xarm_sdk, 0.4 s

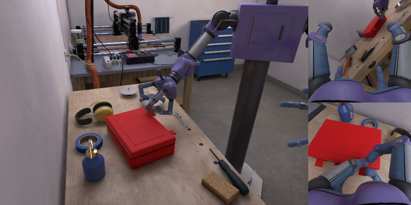R 653 -542 119, 64 -49 -59, -76 -38 -52, 0, tips 0 25 160, 34 0 132, 0 34 132, -34 0 132. L 729 39 211, 23 -97 -7, -97 -23 0, 195, tips 0 110 179, 110 0 179, 0 -110 179, -110 0 179. Camera 1499 -289 624, -85 -22 -47, -26 97 1
right.set_servo_cartesian([653.0, -541.7, 118.6, -138.2, -38.3, -92.7])
right.set_gripper_position(0)
right.move_thumb(0.0, 24.7, 160.5)
right.move_index(34.0, 0.2, 131.8)
right.move_middle(-0.1, 34.3, 131.7)
right.move_ring(-34.2, 0.0, 132.1)
left.set_servo_cartesian([729.4, 39.1, 210.6, 179.3, -86.0, -75.9])
left.set_gripper_position(850)
left.move_thumb(0.0, 109.8, 178.8)
left.move_index(109.9, 0.0, 178.8)
left.move_middle(0.1, -109.9, 178.8)
left.move_ring(-109.9, 0.0, 178.8)

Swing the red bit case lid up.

right.set_servo_cartesian([651.0, -516.7, 134.8, -131.1, -26.3, -104.8])
right.set_gripper_position(55)
right.move_thumb(0.0, 0.4, 178.6)
right.move_index(34.1, 0.2, 131.7)
right.move_middle(-0.2, 34.4, 131.9)
right.move_ring(-34.3, 0.1, 132.2)
left.set_servo_cartesian([729.5, 38.9, 211.3, 180.0, -86.0, -76.6])
